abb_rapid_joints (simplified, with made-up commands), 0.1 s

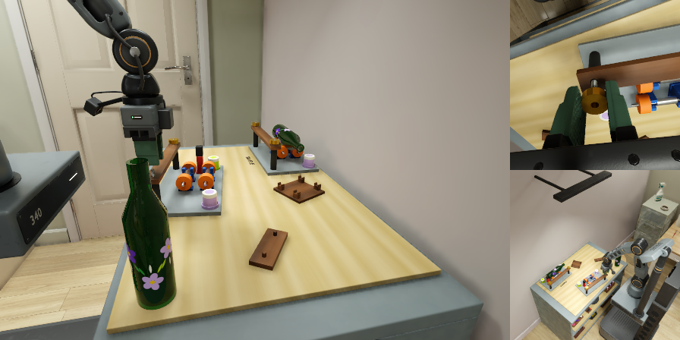R joints -4 8 136 0 36 -167, 364 24 136, 0 0 -100, 15 99 0, 24. Torso joints 411. Base. Camera 444 -528 317, 21 90 -37, 97 -22 1
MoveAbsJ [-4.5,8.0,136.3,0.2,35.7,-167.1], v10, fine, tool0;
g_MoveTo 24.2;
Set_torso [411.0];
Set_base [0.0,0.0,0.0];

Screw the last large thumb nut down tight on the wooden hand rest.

MoveAbsJ [-4.2,8.9,136.3,0.2,34.8,-167.3], v40, fine, tool0;
g_MoveTo 19.4;
Set_base [-0.1,0.0,0.0];
